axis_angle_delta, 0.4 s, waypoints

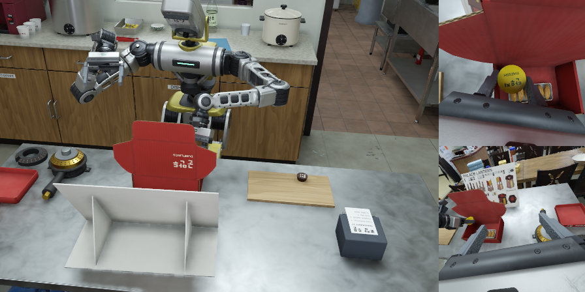R 446 -210 1119, 84 27 -47, 31 -95 0, 110. L 568 141 919, 55 -8 -83, -15 -99 0, 55. Base. Camera 1671 441 1706, -83 -15 -53, -20 98 3

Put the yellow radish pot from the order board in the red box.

right position: 0.0 0.0 0.0
left position: 1.3 -11.5 -0.6; rotation: -0.48 -0.05 -0.87 0.8; gripper: 5.3
base: 0.0 0.0 0.0
